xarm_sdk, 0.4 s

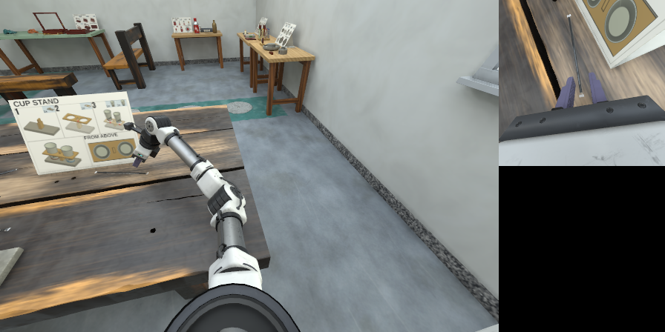R 891 311 62, 15 63 -76, 97 -23 1, 27. Base. Camera 251 -18 557, 71 -15 -68, -21 -98 0
arm.set_servo_cartesian([890.7, 311.5, 62.0, 179.3, -40.3, 77.3])
arm.set_gripper_position(207)
base.move(0.0, 0.0, 0.0)

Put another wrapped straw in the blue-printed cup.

arm.set_servo_cartesian([889.8, 326.8, 46.5, 179.2, -40.3, 77.1])
base.move(-0.1, 0.2, 0.0)
